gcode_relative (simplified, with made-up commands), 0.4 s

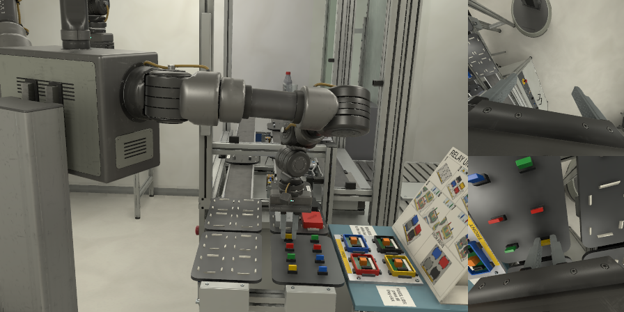R 409 -390 39, 0 0 -100, -49 87 0, 18. L 375 293 437, 0 0 -100, 0 100 0, 110. Base. Camera -732 -928 598, 82 51 -26, 54 -84 2

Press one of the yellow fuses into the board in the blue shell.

T1 G91 G1 X9.1 Y-16.6 Z36.0 A0.0 B0.0 C0.0 S0.0
